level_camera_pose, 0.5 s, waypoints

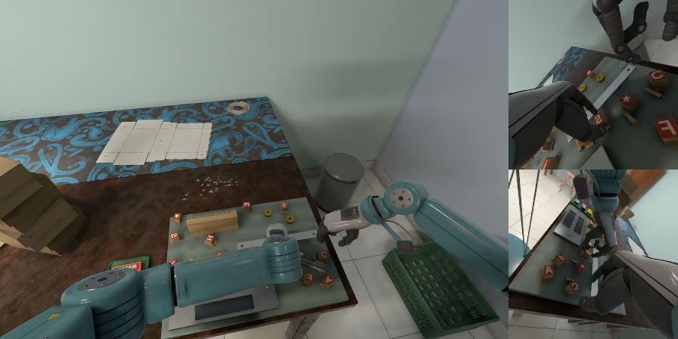R 205 582 302, 0 100 -1, -98 0 19, 21, tips 15 22 124, 15 72 126, 6 43 75. L 62 624 292, 0 100 0, 4 0 -100, 14, tips 15 -27 124, 15 -67 125, 6 -43 74. Base. Camera 1420, 0 72 70, 100 0 0
R551646325500600499402500519021t500500500i500500500m500500500 L515656323500600500504500400014t500500500i500500500m500500500 B500500500

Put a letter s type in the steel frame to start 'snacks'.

R551646325500600499402500519020i500499499m500500499 L515658323500600500504500400009t500496500i499503500m500500501
